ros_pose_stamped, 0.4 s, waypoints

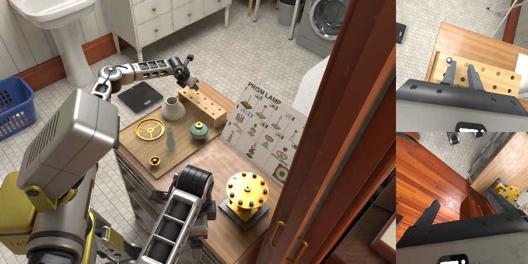R 388 -109 399, 0 0 -100, 0 100 0, 110. L 417 736 123, 37 35 -86, 68 -73 -1, 28. Base. Camera 378 -453 1151, 3 66 -75, 100 -5 0
right_pose: {position: {x: 0.3884, y: -0.1094, z: 0.3986}, orientation: {x: 0.001, y: 1.000, z: 0.000, w: 0.000}}
right_gripper: {position: 0.1100}
left_pose: {position: {x: 0.4173, y: 0.7360, z: 0.1232}, orientation: {x: -0.897, y: -0.353, z: -0.246, w: 0.100}}
left_gripper: {position: 0.0277}
base: {forward: 0.0000, left: 0.0000, turn_left: 0.000}

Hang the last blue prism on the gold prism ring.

right_pose: {position: {x: 0.3886, y: -0.1096, z: 0.3985}, orientation: {x: 0.001, y: 1.000, z: 0.000, w: 0.000}}
left_pose: {position: {x: 0.4070, y: 0.7709, z: 0.1196}, orientation: {x: -0.886, y: -0.373, z: -0.252, w: 0.109}}
base: {forward: 0.0001, left: 0.0000, turn_left: 0.000}
